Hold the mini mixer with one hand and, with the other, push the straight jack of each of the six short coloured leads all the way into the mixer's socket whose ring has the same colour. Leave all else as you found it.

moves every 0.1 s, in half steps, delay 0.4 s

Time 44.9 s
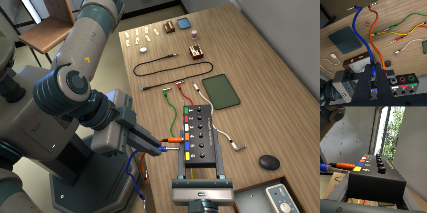C554 R509630321505499600600498495070e423650250 L483626308546589499505499600012e450579394

hold
hold
hold
hold
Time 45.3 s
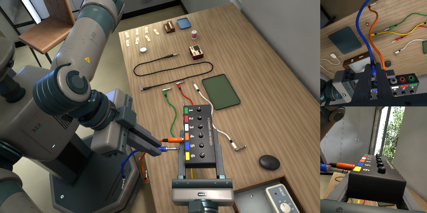C554 R509630321505499600600498495070e423650250 L483626308546589499505499600012e450579394

hold
hold
hold
hold
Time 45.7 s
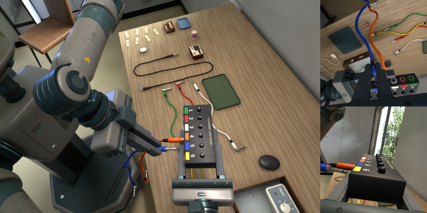C554 R509630321505499600600498495070e423650250 L483626308546589499505499600012e450579394

hold
hold
hold
hold
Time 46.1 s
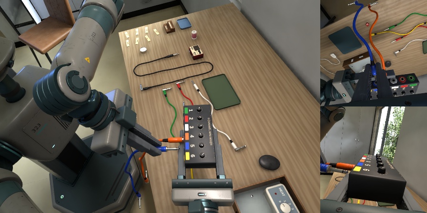C554 R509630321505499600600498495070e423650250 L483626308546589499505499600012e450579394

hold
hold
hold
hold
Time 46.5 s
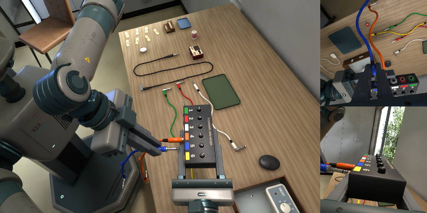C554 R509630321505499600600498495070e423650250 L483626308546589499505499600012e450579394

hold
hold
hold
hold
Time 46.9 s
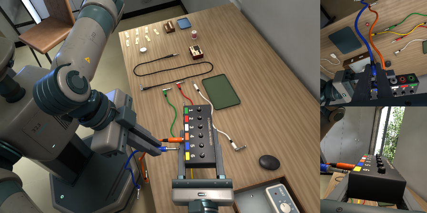C554 R509630321505499600600498495070e423650250 L483626308546589499505499600012e450579394

L503498503498500498500
L510500502499500494500
L516500501
L516498501
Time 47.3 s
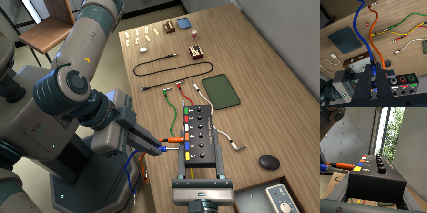C554 R509630321505499600600498495070e423650250 L483626308546589499505499600012e450579394

L518496502
L516496501
L514498503
hold
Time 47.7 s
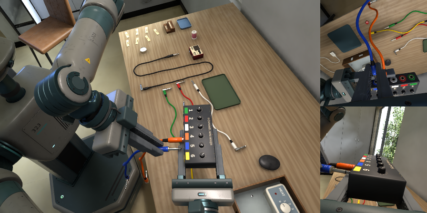C554 R509630321505499600600498495070e423650250 L485626308548588499505499600012e450580394

hold
hold
hold
hold
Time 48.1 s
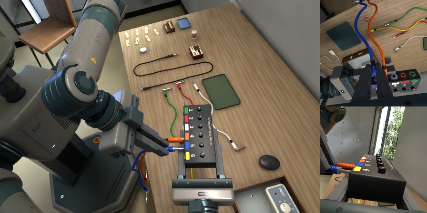C554 R509630321505499600600498495070e423650250 L488626308548588499505499600012e451581393

L505498503
L512498503
L518498502
L524498503498498498500
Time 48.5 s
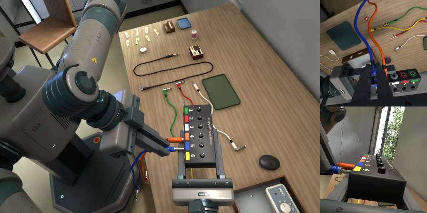C554 R509630321505499600600498495070e423650250 L488626308548588498505499600012e451581393

L524498503
L524498503
L526496503
L530498504
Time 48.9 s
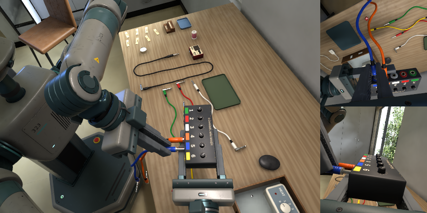C554 R509630321505499600600498495070e423650251 L490626308548588498505499600012e452582393

L528498504e504506493
L526498503
hold
L519498506499498494500
